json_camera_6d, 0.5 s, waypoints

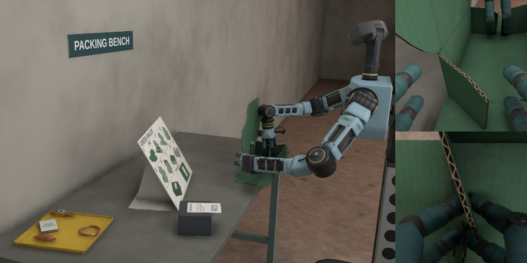R 373 112 2267, 12 97 21, -34 24 -91, 0, tips 19 1 127, 19 15 134, -19 7 125, -19 -7 125. L 236 135 2032, 10 2 99, 98 17 -10, 80, tips 19 50 131, 19 -47 132, -19 -49 131, -19 55 131. Base. Camera 1493, 2 -97 -26
{"right": {"position": [0.373, 0.112, 2.267], "rotation": [0.931, -0.040, -0.364, -0.345, 0.237, -0.908], "gripper": 0.000, "thumb": [0.019, 0.001, 0.127], "index": [0.019, 0.015, 0.134], "middle": [-0.019, 0.007, 0.125], "ring": [-0.019, -0.007, 0.125]}, "left": {"position": [0.236, 0.135, 2.032], "rotation": [0.170, -0.985, 0.002, 0.980, 0.169, -0.102], "gripper": 0.080, "thumb": [0.019, 0.050, 0.131], "index": [0.019, -0.047, 0.132], "middle": [-0.019, -0.049, 0.131], "ring": [-0.019, 0.055, 0.131]}, "base": [0.000, 0.000, 0.000]}

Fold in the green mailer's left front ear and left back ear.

{"right": {"position": [0.372, 0.123, 2.269], "rotation": [0.928, -0.040, -0.369, -0.349, 0.244, -0.905], "gripper": 0.000, "thumb": [0.021, 0.011, 0.123], "index": [0.019, 0.000, 0.129], "middle": [-0.019, -0.005, 0.119], "ring": [-0.019, 0.005, 0.119]}, "left": {"position": [0.219, 0.138, 1.983], "rotation": [0.191, -0.982, -0.009, 0.975, 0.190, -0.111], "gripper": 0.083, "thumb": [0.019, 0.050, 0.131], "index": [0.019, -0.050, 0.131], "middle": [-0.019, -0.050, 0.132], "ring": [-0.019, 0.050, 0.131]}, "base": [0.001, 0.000, 0.000]}
